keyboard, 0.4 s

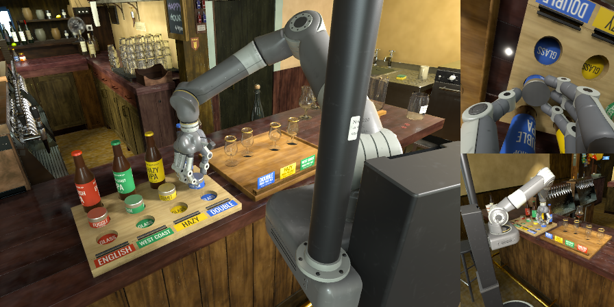R -148 552 919, 0 100 -1, -65 0 -76, 55, tips 0 -42 175, 30 22 178, 0 36 178, -30 19 178. Base. Camera 622, -2 46 89, 100 4 0

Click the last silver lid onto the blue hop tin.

> z21 thumb 0 -10 1 index 0 21 0 middle 0 8 0 ring 0 27 0
